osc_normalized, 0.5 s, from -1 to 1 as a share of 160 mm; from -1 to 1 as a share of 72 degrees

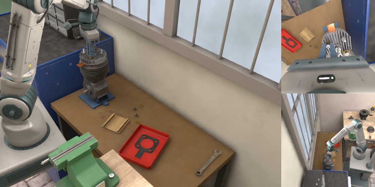R 425 173 282, 0 1 -100, 9 100 1, 12. Base. Camera -38 -881 943, 45 65 -61, 83 -56 2

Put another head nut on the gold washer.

[0.000, 0.000, -0.006, 0.000, 0.007, -0.305, 1.00, 0.000, 0.000, 0.000]
